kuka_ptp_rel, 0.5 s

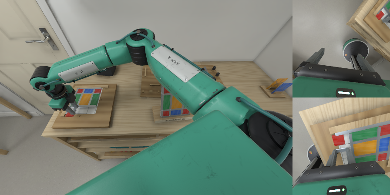R joints 93 -4 -103 75 -83 78 17, 566 150 59, 0 1 -100, 88 -48 -1, 31. L joints 127 83 -100 127 110 -108 47, 384 402 274, 0 0 -100, 0 -100 0, 110. Torso joints 585. Base. Head -28 52. Camera 121 -32 549, 54 -29 -79, -47 -88 0

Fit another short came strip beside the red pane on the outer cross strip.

R: PTP_REL {A1 -0.27, A2 -0.29, A3 -0.08, A4 -0.34, A5 -0.12, A6 -0.01, A7 -1.76}
R: GRIP(20.9)
L: PTP_REL {A1 -0.02, A2 0.02, A3 -0.01, A4 -0.03, A5 -0.02, A6 0.00, A7 -0.05}
